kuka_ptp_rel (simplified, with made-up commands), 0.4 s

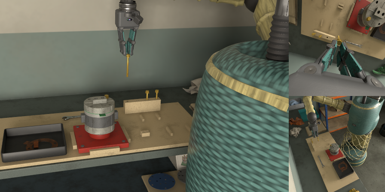R joints 122 45 73 102 113 91 -101, 723 -196 292, 1 1 -100, 42 91 1, 12. Torso joints 552. Base. Camera -247 658 642, 66 -65 -38, -69 -72 3

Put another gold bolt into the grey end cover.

PTP_REL {A1 -3.24, A2 -7.62, A3 5.51, A4 0.06, A5 0.47, A6 0.18, A7 -31.12}
GRIP(0.2)
